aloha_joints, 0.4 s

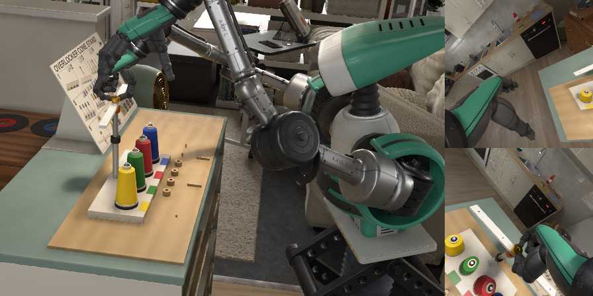R joints 109 45 -70 81 74 -85 28, 636 -229 1106, 0 1 -100, 100 10 0, 6, tips 16 32 107, 19 62 107, 7 44 71, -10 42 64, -22 40 58. L joints 120 12 -40 58 47 -115 28, 584 120 1296, 0 0 -100, -100 0 0, 96, tips 15 12 123, 21 -106 124, 4 -106 125, -13 -107 122, -28 -104 102. Torso joints 196. Base. Camera 602 1126 1627, -17 -89 -43, -99 15 8
[2.088, 0.202, -0.691, 1.016, 0.812, -2.010, 0.495, 1.00, 0.015, 0.012, 0.123, 0.021, -0.106, 0.124, 0.004, -0.106, 0.125, -0.013, -0.107, 0.122, -0.028, -0.104, 0.102, 1.903, 0.788, -1.214, 1.414, 1.290, -1.478, 0.495, 0.06, 0.016, 0.032, 0.107, 0.019, 0.062, 0.107, 0.007, 0.044, 0.071, -0.010, 0.042, 0.064, -0.022, 0.040, 0.058, 0.196, 0.000, 0.000, 0.000]

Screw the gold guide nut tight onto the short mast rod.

[2.088, 0.203, -0.691, 1.016, 0.812, -2.010, 0.495, 1.00, 0.015, 0.012, 0.123, 0.021, -0.106, 0.124, 0.004, -0.106, 0.125, -0.013, -0.107, 0.122, -0.028, -0.104, 0.102, 1.903, 0.786, -1.215, 1.417, 1.288, -1.477, 0.499, 0.14, 0.018, 0.026, 0.107, 0.018, 0.066, 0.107, 0.007, 0.044, 0.071, -0.010, 0.042, 0.064, -0.022, 0.040, 0.058, 0.195, 0.000, 0.000, 0.000]
